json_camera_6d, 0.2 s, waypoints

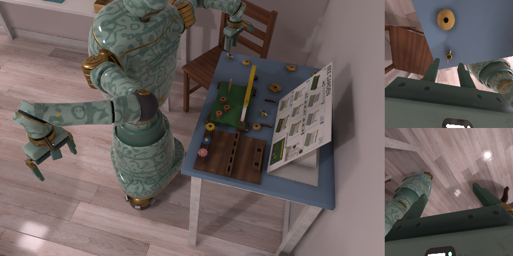R -408 106 963, -3 65 76, -59 60 -53, 110. L 199 -419 1638, -2 65 76, -65 57 -51, 45. Base. Camera 1038, 3 -65 -76
{"right": {"position": [-0.408, 0.106, 0.963], "rotation": [0.805, 0.464, -0.369, -0.593, 0.602, -0.535], "gripper": 0.110}, "left": {"position": [0.199, -0.419, 1.638], "rotation": [0.762, 0.503, -0.407, -0.647, 0.569, -0.508], "gripper": 0.045}, "base": [0.000, 0.000, 0.000]}

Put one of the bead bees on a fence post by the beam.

{"right": {"position": [-0.408, 0.106, 0.963], "rotation": [0.805, 0.464, -0.370, -0.593, 0.602, -0.535], "gripper": 0.110}, "left": {"position": [0.199, -0.413, 1.645], "rotation": [0.762, 0.503, -0.407, -0.647, 0.569, -0.508], "gripper": 0.045}, "base": [0.000, 0.000, 0.000]}
